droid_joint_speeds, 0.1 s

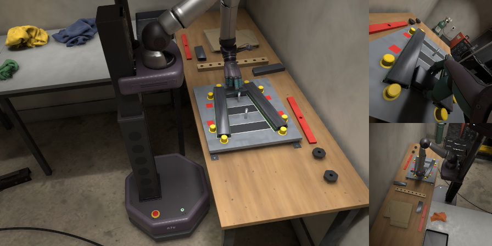R joints -10 60 20 110 113 -67 -6, 406 28 908, -1 -17 -99, -1 -99 17, 45, tips 15 17 124, 24 77 125, 7 78 125, -10 43 56, -22 42 51. Torso joints 829. Base. Camera 48 -1070 1804, 6 71 -70, 99 -14 -6

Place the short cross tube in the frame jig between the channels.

[-0.02, 0.08, -0.02, -0.05, -0.02, 0.01, 0.03, 0.69, 0.000, 0.000, 0.000, 0.000, 0.000, 0.000, 0.000, 0.000, 0.000, 0.000, 0.000, 0.000, 0.000, 0.000, 0.000, 0.000, 0.000, 0.000, 0.00]
